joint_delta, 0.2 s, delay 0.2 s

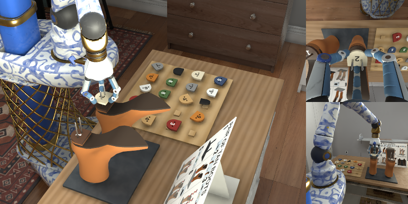R joints 28 14 -22 109 7 56 -109, 363 -301 228, 1 -2 -100, 55 83 -1, 43, tips 0 -29 146, 26 15 146, -27 15 146. Torso joints 445. Base. Camera 882 -1193 1100, -27 70 -66, 94 35 -2

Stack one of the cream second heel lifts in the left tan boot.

R506519505519510462492485t500514495i482491493m519490492
